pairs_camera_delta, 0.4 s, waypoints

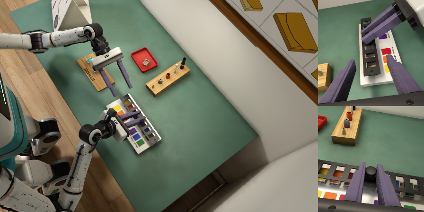R -80 43 1108, 62 -22 76, 61 74 -28, 21. L -156 -69 1109, 41 87 28, -82 48 -31, 64. Camera 1080, 9 -42 -90

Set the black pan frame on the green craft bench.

R: position x=-3 y=+13 z=+28 rotation rx=-0.9 ry=-1.2 rz=+0.4 grip=-10 | L: position x=+1 y=+0 z=+1 rotation rx=+0.0 ry=-0.1 rz=+0.0
